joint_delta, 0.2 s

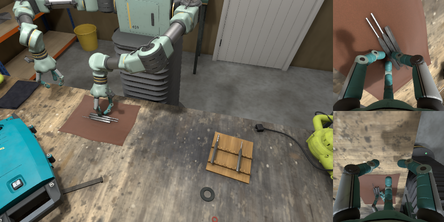R joints 97 66 -104 113 -121 98 45, 429 -364 112, 0 0 -100, -88 48 0, 48, tips 0 -32 147, 28 16 146, -28 16 146. L joints 86 -5 -111 95 -148 93 84, 472 -104 24, 40 2 -91, 91 5 41, 19, tips 0 17 146, 15 -9 147, -15 -9 147. Torso joints 311. Base. Camera 1035 388 787, -64 -18 -74, -28 96 1

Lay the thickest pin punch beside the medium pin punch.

R500500500500500500501501t500499500i500500500m500500500 L532553509569509515506509t500505500i504498500m496498500
